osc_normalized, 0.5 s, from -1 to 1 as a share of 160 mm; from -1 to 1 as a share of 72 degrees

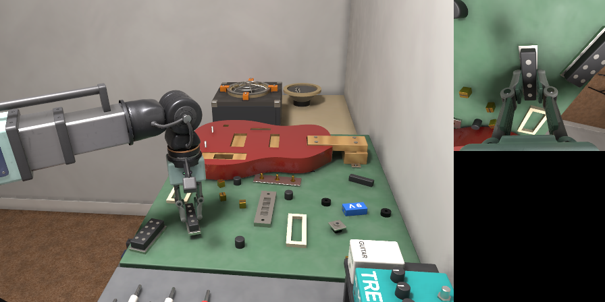R 364 -497 39, 0 0 -100, -37 93 0, 19. Base. Camera -322 -708 526, 88 16 -44, 16 -99 -5

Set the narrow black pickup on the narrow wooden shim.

[0.534, -0.245, 0.254, -0.001, 0.001, -0.076, 0.99, 0.000, 0.000, 0.000]
